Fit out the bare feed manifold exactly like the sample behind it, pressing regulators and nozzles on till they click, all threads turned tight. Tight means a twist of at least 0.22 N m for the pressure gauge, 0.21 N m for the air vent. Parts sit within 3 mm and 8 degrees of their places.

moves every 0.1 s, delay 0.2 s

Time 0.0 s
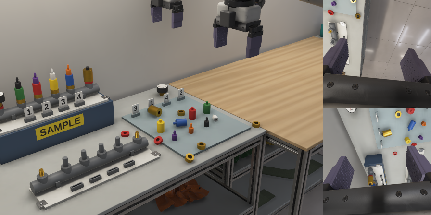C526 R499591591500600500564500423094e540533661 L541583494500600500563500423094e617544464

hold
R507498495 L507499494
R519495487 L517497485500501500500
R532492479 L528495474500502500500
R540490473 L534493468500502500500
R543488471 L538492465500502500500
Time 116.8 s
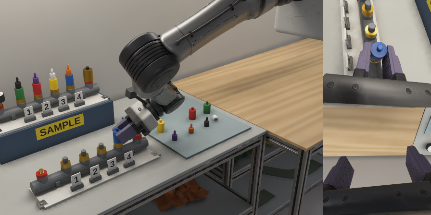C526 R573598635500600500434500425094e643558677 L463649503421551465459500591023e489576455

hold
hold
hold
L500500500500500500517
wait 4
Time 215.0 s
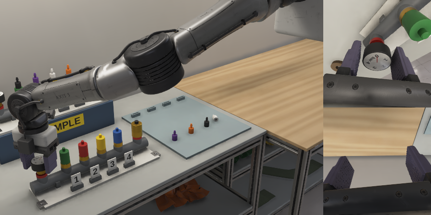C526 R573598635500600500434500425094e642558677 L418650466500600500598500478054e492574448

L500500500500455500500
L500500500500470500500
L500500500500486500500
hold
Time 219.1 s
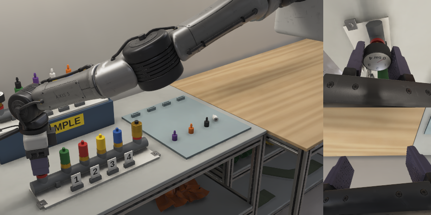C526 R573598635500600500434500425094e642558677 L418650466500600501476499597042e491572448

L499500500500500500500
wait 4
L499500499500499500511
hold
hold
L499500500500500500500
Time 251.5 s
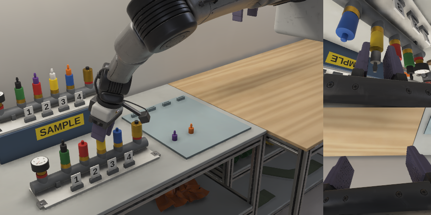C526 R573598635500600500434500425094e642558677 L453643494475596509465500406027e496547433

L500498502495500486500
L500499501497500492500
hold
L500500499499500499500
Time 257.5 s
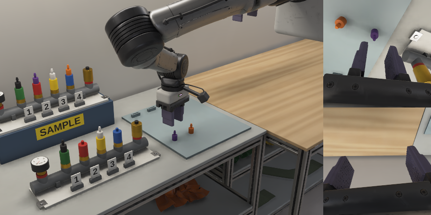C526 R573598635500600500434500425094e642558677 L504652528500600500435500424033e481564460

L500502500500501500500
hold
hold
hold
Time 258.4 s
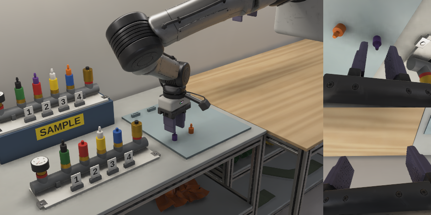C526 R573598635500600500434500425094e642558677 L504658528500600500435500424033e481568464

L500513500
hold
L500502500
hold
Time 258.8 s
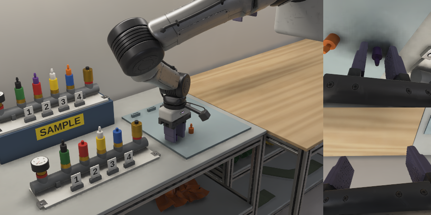C526 R573598635500600500434500425094e642558677 L505666528500600500435500424033e481572467

hold
L500500500500500500467
hold
hold
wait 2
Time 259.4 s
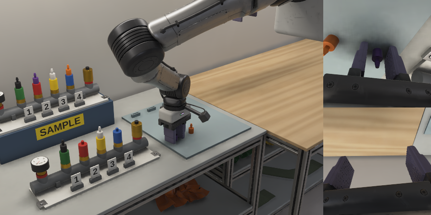C526 R573598635500600500434500425094e642558677 L505667528500600500435500424032e481572467

hold
L500498500
L499485499
L496470498
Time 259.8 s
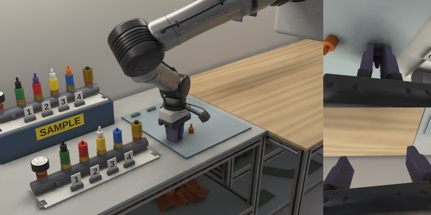C526 R573598635500600500434500425094e642558677 L505667528500600500435500424016e481572467

L488459493
L481454487500501500500
L474456482500502500500
L469461478500503500500
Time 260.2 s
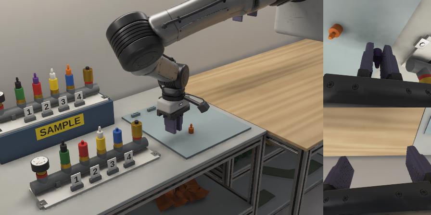C526 R573598635500600500434500425094e642558677 L503656527500600500435500424016e482566461

L464467475500503499500
L460471473500503500500
L458477472500503500500
L456481471500503500500
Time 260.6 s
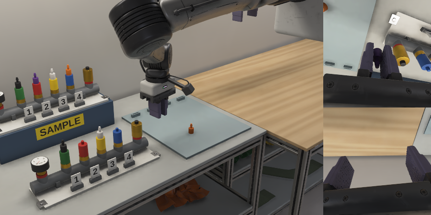C526 R573598635500600500434500425094e643558677 L490639518500600500432500427016e486553447

L456485470500504500500
L455488469500504501500
L454493469499504501500
L454498469499504500500
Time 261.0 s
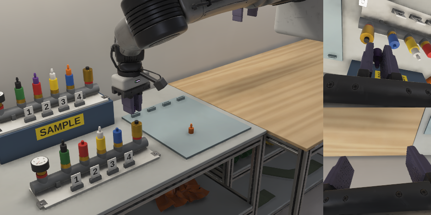C526 R573598635500600500434500425094e643558677 L472630506501600501428501430016e493547436

L456505471500503500500
L459510473500503501500
L467517478500503501500
L477521484
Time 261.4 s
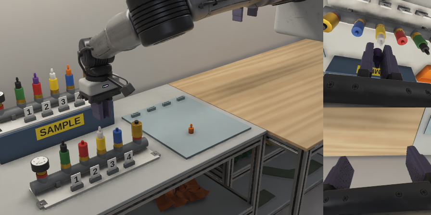C526 R573598635500600500434500425094e642558677 L453629493501600500425501434016e495545434

L487522491500501500500
L494518496
L498510499
L500503500
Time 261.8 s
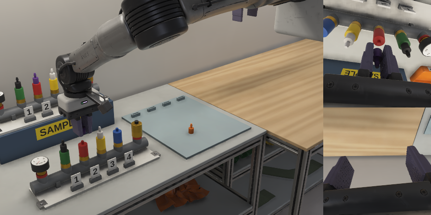C526 R573598635500600500434500425094e642558677 L442637486500600501423501436016e493548437

hold
hold
L500503500500497500500
L500506500500494500500
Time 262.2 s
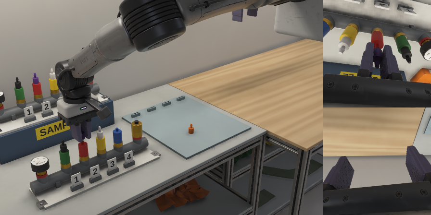C526 R573598635500600500434500425094e642558677 L442640485500600500423500436016e492549438

L501506500500488500500
L501504500500483500500
L500503500500480500500
L500504500500480500500
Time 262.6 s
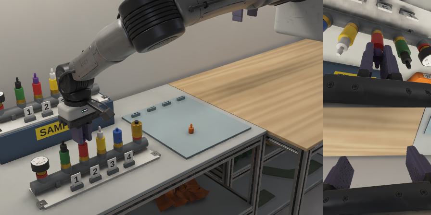C526 R573598635500600500434500425094e642558677 L442642485500600500429500430016e491549439

L502508499499483500500
L503512499499487499500
L505514498499493499500
L506515497499498499500
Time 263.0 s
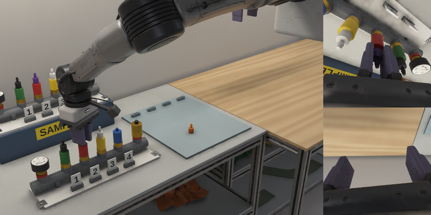C526 R573598635500600500434500425094e642558677 L442643485500600500453500412016e491550439

L507517497
L507518497498501498500
L507517497
L507513497
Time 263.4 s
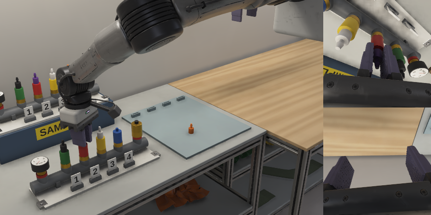C526 R572598635500600500434500425094e643558677 L442644485500600500457500410016e491550440

L506509498499500499500
L504504498500500500500
L502501499
L501497500500500500500
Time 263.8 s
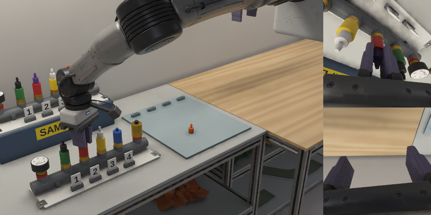C526 R572598635500600500434500425094e642558677 L442644485500600500456500410016e491551440

L500497500
hold
hold
L500500500
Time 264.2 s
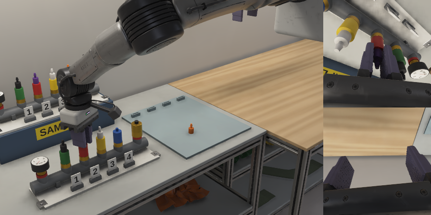C526 R573598635500600500434500425094e642558677 L442644485500600500457500410016e491551440

hold
hold
hold
L500500500500500500517
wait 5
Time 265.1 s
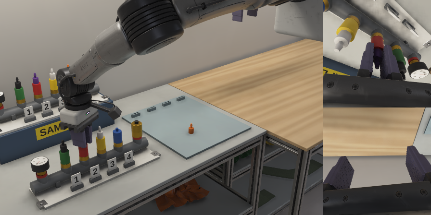C526 R573598635500600500434500425094e642558677 L442644485500600500457500410019e491551440

L500499500
L500486500
L502470501
L511463508501502500500
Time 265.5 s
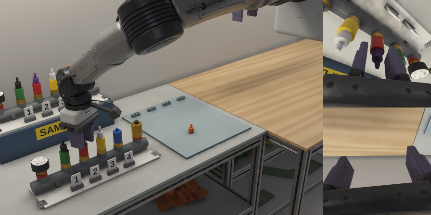C526 R573598635500600500434500425094e642558677 L442644485500600500457500410033e491551440

L524465517501504500500
L537475526500506500500
L544486531500507500500
L546495533500508500500
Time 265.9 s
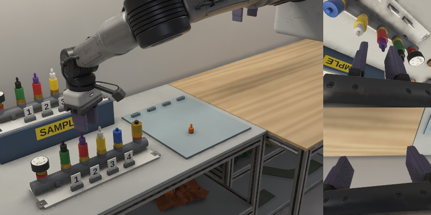C526 R573598635500600500434500425094e642558677 L447631489500600501454500411033e495546435

L546500533500508499500
L546503533500507499500
L546506532500507500500
L546509532500508500500
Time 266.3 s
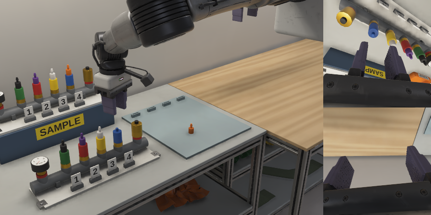C526 R573598635500600500434500425094e642558677 L466627502500600500445500417033e495546434

L546511532500508499500
L545513532500507499500e482515527
L544515532500507500500
L543517531500507500500
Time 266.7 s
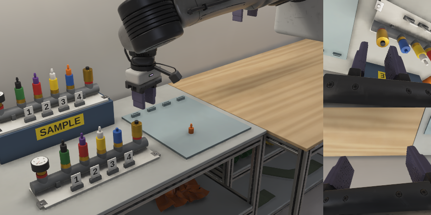C526 R573598635500600500434500425094e642558677 L485630516500600500436500423033e490551441

L544521530500507499500
L541524528500507499500
L537526526500506500500
L529527521501505500500
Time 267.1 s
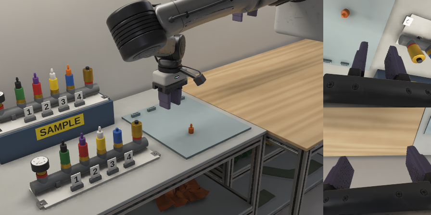C526 R573598635500600500434500425094e642558677 L503638529500600500429500430033e483561456

L522527516501504500500e498522528
L514524509
L507519505500501500500
L502512501
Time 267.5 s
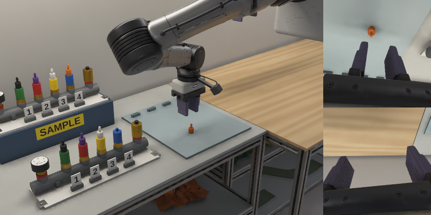C526 R573598635500600500434500425094e642558677 L516649538500600500423500436033e481573471

hold
hold
hold
L500509500
